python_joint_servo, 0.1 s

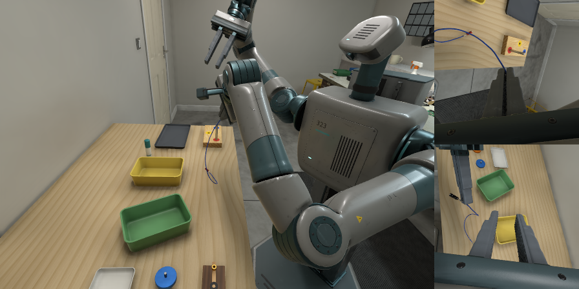R joints 40 115 21 126 -51 83 2, 338 -382 1272, 64 18 -75, 57 -77 29, 29. L joints 82 -8 -50 102 -83 83 96, 365 -277 1122, -35 -67 -66, -7 -68 73, 2. Torso joints 597. Camera 793 267 1403, -52 -70 -49, -81 58 3
right.servo_j([0.694, 2.005, 0.367, 2.202, -0.883, 1.454, 0.036])
right.gripper.move(0.029)
left.servo_j([1.426, -0.144, -0.879, 1.774, -1.446, 1.447, 1.682])
left.gripper.move(0.002)
torso.move(0.597)

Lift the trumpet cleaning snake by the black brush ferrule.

right.servo_j([0.674, 2.018, 0.398, 2.180, -0.832, 1.446, 0.004])
left.servo_j([1.485, -0.169, -0.846, 1.712, -1.395, 1.455, 1.885])
left.gripper.move(0.000)
torso.move(0.598)
